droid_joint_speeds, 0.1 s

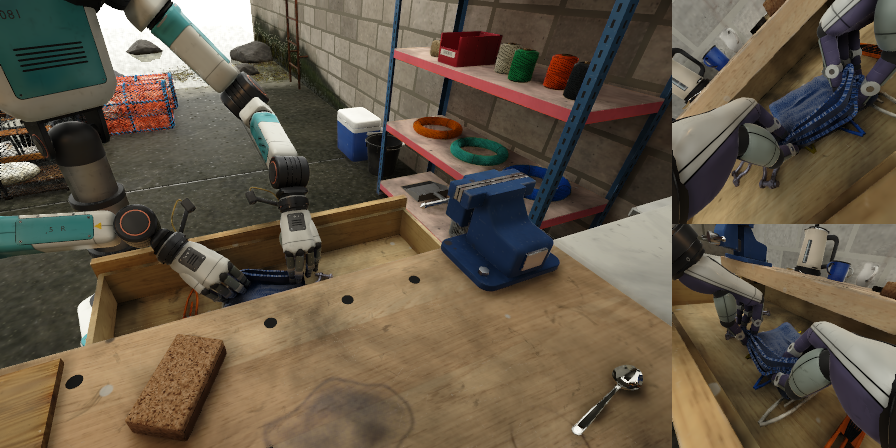R joints 18 25 -58 94 -19 -41 93, 478 16 44, 25 46 -85, 97 -14 21, 4, tips 15 36 123, 21 55 121, 4 54 124, -12 45 117, -28 50 106. L joints 31 31 -50 79 53 -36 -16, 549 100 40, 10 -10 -99, -73 67 -14, 2, tips 21 -41 124, 22 -60 122, 9 -57 125, -13 -49 119, -28 -51 106. Torso joints 475. Camera 915 -318 566, -44 69 -58, 84 55 2

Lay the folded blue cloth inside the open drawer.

[-0.06, 0.01, 0.02, 0.06, 0.02, 0.03, 0.04, 1.00, 0.000, 0.000, 0.000, 0.000, 0.000, 0.000, 0.000, 0.000, 0.000, 0.000, 0.000, 0.000, 0.000, 0.000, 0.000, -0.09, 0.08, 0.03, 0.05, 0.16, 0.16, -0.12, 1.00, 0.000, 0.000, 0.000, 0.000, 0.000, 0.000, 0.000, 0.000, 0.000, 0.000, 0.000, 0.000, 0.000, 0.000, 0.000, 0.000]
